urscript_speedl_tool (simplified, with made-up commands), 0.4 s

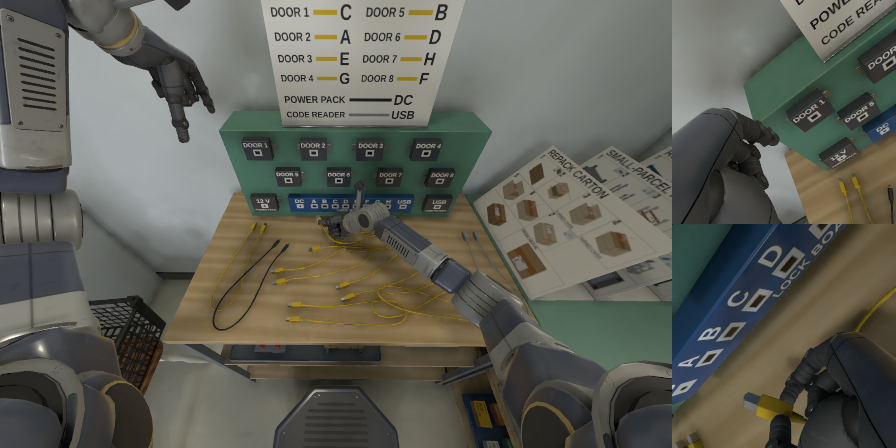R -55 574 515, -93 32 17, 36 78 51, 2, tips 18 34 107, 19 57 109, 7 45 62, -10 43 55, -22 42 51. L -251 176 414, 0 100 0, -1 0 -100, 72, tips 15 12 123, 15 -106 124, 6 -44 74, -10 -41 67, -21 -39 60. Base. Head 0 48. Camera 646, 0 74 67, 100 0 0

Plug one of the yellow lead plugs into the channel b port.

right: speedl(in_tool([0.023, -0.022, -0.017, 0.35, 0.67, 1.07]), a=5)
right: rq_move(255)
right: set_thumb([0.000, 0.000, 0.000])
right: set_index([0.000, 0.000, 0.000])
right: set_middle([0.000, 0.000, 0.000])
right: set_ring([0.000, 0.000, 0.000])
right: set_little([0.000, 0.000, 0.000])
left: speedl(in_tool([0.001, 0.000, 0.000, 0.00, 0.00, 0.00]), a=5)
left: rq_move(64)
left: set_thumb([0.000, 0.000, 0.000])
left: set_index([0.000, 0.000, 0.000])
left: set_middle([0.000, 0.000, 0.000])
left: set_ring([0.000, 0.000, 0.000])
left: set_little([0.000, 0.000, 0.000])
set_base([0.000, 0.000, 0.000])
set_head([0.00, 0.00])
